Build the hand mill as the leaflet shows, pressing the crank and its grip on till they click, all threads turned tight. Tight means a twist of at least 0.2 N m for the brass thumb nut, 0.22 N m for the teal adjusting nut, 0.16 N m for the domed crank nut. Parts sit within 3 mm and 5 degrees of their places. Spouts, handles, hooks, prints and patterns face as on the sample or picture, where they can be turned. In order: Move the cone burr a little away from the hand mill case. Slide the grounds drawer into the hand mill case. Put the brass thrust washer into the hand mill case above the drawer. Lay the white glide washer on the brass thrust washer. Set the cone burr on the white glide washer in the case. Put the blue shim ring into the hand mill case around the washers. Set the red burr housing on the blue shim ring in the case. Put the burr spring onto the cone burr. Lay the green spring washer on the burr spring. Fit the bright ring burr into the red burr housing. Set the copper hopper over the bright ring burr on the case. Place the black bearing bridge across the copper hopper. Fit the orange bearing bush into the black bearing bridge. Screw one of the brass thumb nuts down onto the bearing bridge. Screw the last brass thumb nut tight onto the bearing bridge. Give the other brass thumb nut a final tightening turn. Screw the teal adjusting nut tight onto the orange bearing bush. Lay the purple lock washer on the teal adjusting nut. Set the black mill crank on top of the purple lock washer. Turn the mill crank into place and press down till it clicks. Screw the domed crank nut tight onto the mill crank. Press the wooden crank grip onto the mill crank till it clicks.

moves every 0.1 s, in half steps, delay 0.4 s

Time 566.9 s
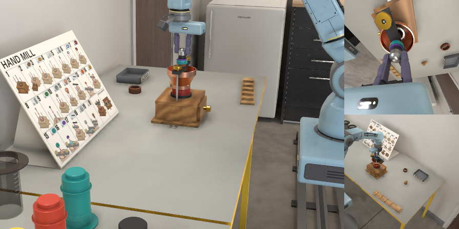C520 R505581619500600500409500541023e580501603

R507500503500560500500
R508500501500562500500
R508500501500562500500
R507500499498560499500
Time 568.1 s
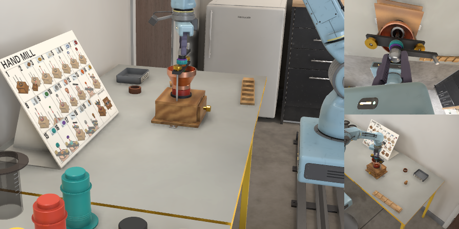C520 R508581621500600500488500599025e580500598

R503500497500524500500
R501500498
hold
hold
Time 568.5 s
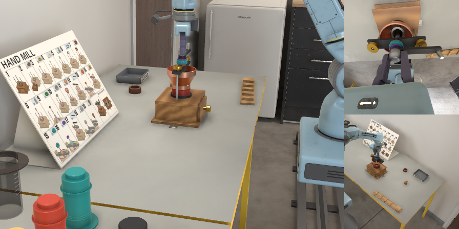C520 R509581621500600500512500599024e580499596

R500500500498500499512
hold
hold
hold
R497500501500486500500
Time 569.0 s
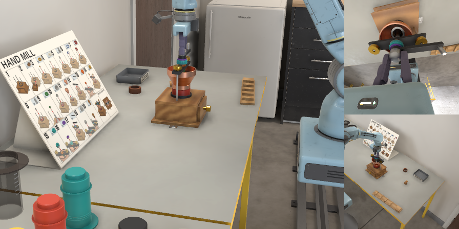C520 R509581621500600500519500598024e580499596

R495500507500462500500
R492500508500436500500
R489500504500414500500
R487500499500402500500
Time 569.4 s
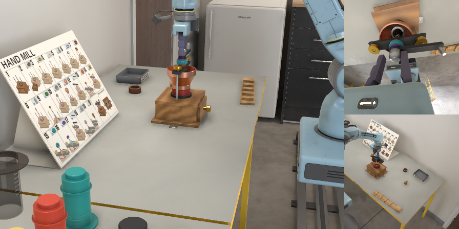C520 R509581621500600500519500598036e580499596

R487502494500398500500e500506526
R488500493500398500500
R491500492500400500500
R492500488500400500500
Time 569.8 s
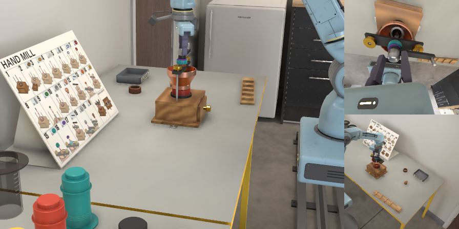C520 R507581622500600500475500597036e579500599

R494500489500400500500
R497500488500400500500
R499500487500400500500
R503500488500408500500
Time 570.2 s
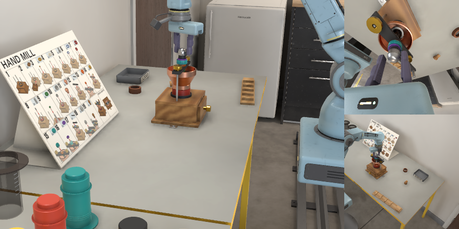C520 R505581620500600500415500552036e579501603

R508500492500424500500
R510500498500450500482
R506500501500476500500
hold
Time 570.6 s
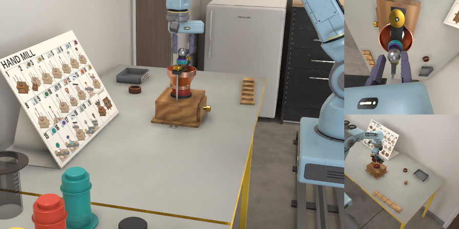C520 R504580618500600500402500480036e580501606

hold
hold
hold
R504500502501512498500
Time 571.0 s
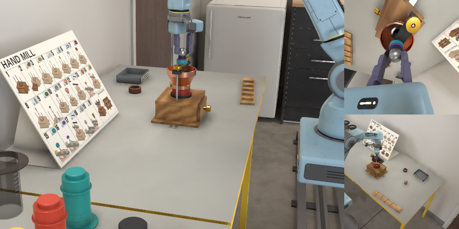C520 R505581617499600500418500443028e581501608

R503500503501526498490
R500500504500538500500
R500500504500544500500
R502500505500536500500
